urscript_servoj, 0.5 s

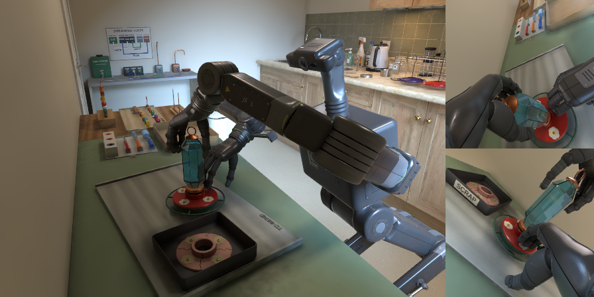R joints 123 38 -92 136 -130 73 -96, 466 -22 895, 30 14 -94, 86 40 33, 68, tips 15 5 125, 21 88 126, 3 88 125, -12 89 122, -27 87 110. L joints 134 27 -88 85 111 -70 5, 544 15 1026, 0 1 -100, -55 84 1, 69, tips 15 -5 125, 21 -89 125, 4 -89 126, -13 -88 122, -27 -89 109. Torso joints 121. Base. Camera 713 766 1332, -29 -88 -37, -95 32 -2
servoj([2.1418, 0.6553, -1.6108, 2.3783, -2.2763, 1.2818, -1.6812]) # right
rq_move(75) # right
set_thumb([0.015, 0.005, 0.125]) # right
set_index([0.021, 0.088, 0.126]) # right
set_middle([0.003, 0.088, 0.125]) # right
set_ring([-0.012, 0.089, 0.122]) # right
set_little([-0.027, 0.087, 0.110]) # right
servoj([2.3414, 0.4721, -1.5297, 1.4869, 1.9432, -1.2299, 0.0954]) # left
rq_move(72) # left
set_thumb([0.015, -0.005, 0.125]) # left
set_index([0.021, -0.089, 0.125]) # left
set_middle([0.004, -0.089, 0.126]) # left
set_ring([-0.013, -0.088, 0.122]) # left
set_little([-0.027, -0.089, 0.109]) # left
set_torso([0.121])
set_base([0.000, 0.000, 0.0000])

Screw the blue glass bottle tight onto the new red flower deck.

servoj([2.1402, 0.6529, -1.6145, 2.3702, -2.2557, 1.2811, -1.6878]) # right
rq_move(86) # right
set_thumb([0.015, 0.006, 0.125]) # right
set_index([0.021, 0.089, 0.126]) # right
set_middle([0.004, 0.081, 0.125]) # right
set_little([-0.027, 0.091, 0.108]) # right
servoj([2.6215, 0.2991, -1.8129, 1.5801, 1.6968, -1.3768, 1.2563]) # left
rq_move(74) # left
set_thumb([0.015, -0.006, 0.125]) # left
set_index([0.021, -0.088, 0.125]) # left
set_middle([0.004, -0.089, 0.125]) # left
set_ring([-0.013, -0.089, 0.122]) # left
set_little([-0.028, -0.089, 0.110]) # left
set_torso([0.120])
set_base([0.000, 0.000, 0.0001])
